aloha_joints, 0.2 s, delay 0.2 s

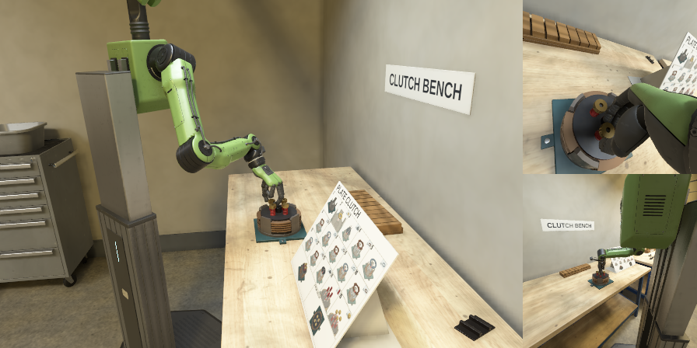R joints -27 35 119 -93 100, 272 -387 111, -1 9 -100, 11 -99 -9, 27, tips 14 26 124, 24 68 126, 6 67 124, -10 43 56. Torso joints 931. Base. Camera -658 -1280 646, 67 67 -32, 70 -71 -5
[-0.466, 0.618, 2.068, -1.617, 1.746, 0.28, 0.014, 0.026, 0.124, 0.024, 0.068, 0.126, 0.006, 0.067, 0.124, -0.010, 0.043, 0.056, 0.931, 0.000, 0.000, 0.000]

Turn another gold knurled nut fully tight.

[-0.560, 0.686, 2.094, -1.410, 1.586, 0.28, 0.014, 0.026, 0.124, 0.024, 0.069, 0.126, 0.007, 0.067, 0.125, -0.010, 0.041, 0.062, 0.931, 0.000, 0.000, 0.000]
